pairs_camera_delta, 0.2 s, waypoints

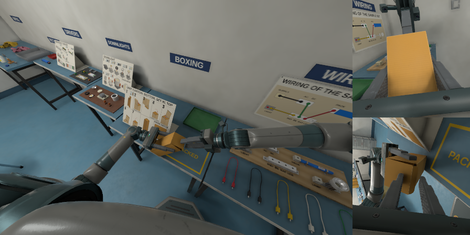R 48 138 620, -78 20 60, 56 65 51, 35. L -8 147 655, 96 21 -20, -29 73 -62, 71. Base. Camera 754, 0 -65 -76

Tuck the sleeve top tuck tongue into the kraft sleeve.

R: position x=-10 y=-8 z=-6 | L: position x=+0 y=+0 z=+0 rotation rx=-0.2 ry=+0.3 rz=-0.3 grip=-9 | base forward=+0 left=+0 turn_left=+0.0
